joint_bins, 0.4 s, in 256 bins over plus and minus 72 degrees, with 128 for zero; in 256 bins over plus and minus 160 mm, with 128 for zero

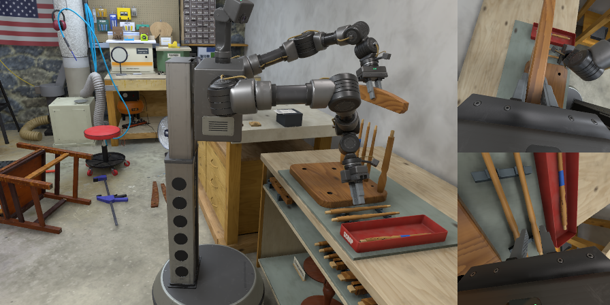R joints 99 7 -134 88 -78 -4 -25, 563 -277 81, 13 -54 -83, 21 -81 55, 24. L joints 113 7 -94 53 -69 33 -108, 671 6 408, 14 -54 -83, -97 -25 0, 24. Torso joints 711. Base. Camera 110 -1376 680, -2 93 -36, 100 3 2

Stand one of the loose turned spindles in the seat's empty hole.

127 129 127 128 129 127 128 56 128 128 128 127 128 128 128 0 128 128 128 128
